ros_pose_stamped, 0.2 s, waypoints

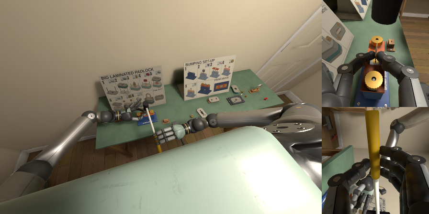R 266 -46 1036, -5 100 -7, -12 6 99, 12, tips 0 -16 145, 23 14 146, 0 14 146, -23 13 147. L 483 -5 958, 1 -95 -31, -100 0 -4, 0, tips 0 10 145, 23 -98 133, 0 -7 147, -23 -96 135. Base. Head -16 58. Camera 120 -20 1600, 50 -15 -85, -28 -96 0
right_pose: {position: {x: 0.2658, y: -0.0456, z: 1.0356}, orientation: {x: -0.061, y: 0.729, z: 0.681, w: 0.023}}
right_gripper: {position: 0.0119}
right_thumb: {thumb_x: 0.0000, thumb_y: -0.0161, thumb_z: 0.1450}
right_index: {index_x: 0.0230, index_y: 0.0144, index_z: 0.1456}
right_middle: {middle_x: 0.0000, middle_y: 0.0135, middle_z: 0.1459}
right_ring: {ring_x: -0.0230, ring_y: 0.0129, ring_z: 0.1467}
left_pose: {position: {x: 0.4829, y: -0.0051, z: 0.9580}, orientation: {x: 0.565, y: -0.578, z: 0.427, w: 0.406}}
left_gripper: {position: 0.0000}
left_thumb: {thumb_x: 0.0000, thumb_y: 0.0103, thumb_z: 0.1450}
left_index: {index_x: 0.0230, index_y: -0.0984, index_z: 0.1327}
left_middle: {middle_x: 0.0000, middle_y: -0.0068, middle_z: 0.1472}
left_ring: {ring_x: -0.0230, ring_y: -0.0958, ring_z: 0.1350}
base: {forward: 0.0000, left: 0.0000, turn_left: 0.000}
head: {pan: -0.286, tilt: 1.021}

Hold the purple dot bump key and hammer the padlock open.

right_pose: {position: {x: 0.2660, y: -0.0456, z: 1.0357}, orientation: {x: -0.062, y: 0.729, z: 0.681, w: 0.024}}
right_gripper: {position: 0.0005}
right_thumb: {thumb_x: 0.0000, thumb_y: 0.0059, thumb_z: 0.1345}
right_index: {index_x: 0.0230, index_y: 0.0041, index_z: 0.1416}
right_middle: {middle_x: 0.0000, middle_y: 0.0006, middle_z: 0.1405}
right_ring: {ring_x: -0.0230, ring_y: 0.0032, ring_z: 0.1428}
left_pose: {position: {x: 0.4829, y: -0.0053, z: 0.9571}, orientation: {x: 0.564, y: -0.578, z: 0.427, w: 0.406}}
left_thumb: {thumb_x: 0.0000, thumb_y: 0.0084, thumb_z: 0.1441}
left_index: {index_x: 0.0230, index_y: -0.0985, index_z: 0.1326}
left_middle: {middle_x: 0.0000, middle_y: -0.0035, middle_z: 0.1460}
left_ring: {ring_x: -0.0230, ring_y: -0.0999, ring_z: 0.1311}
base: {forward: -0.0001, left: 0.0000, turn_left: 0.000}
head: {pan: -0.284, tilt: 1.019}
